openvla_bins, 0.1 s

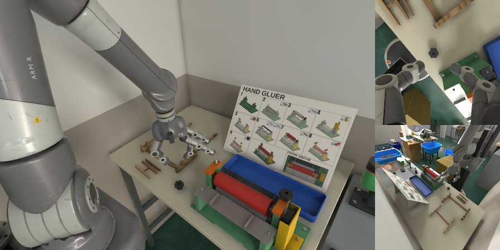R -41 113 773, 14 79 60, 97 -23 8, 49, tips 0 -38 176, 30 125 157, 0 35 178, -30 125 157. Base. Camera 1518, -10 -83 -55

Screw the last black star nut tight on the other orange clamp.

128 139 133 122 108 116 83 128 128 128 128 128 128 128 128 128 128 128 128 128 128 128
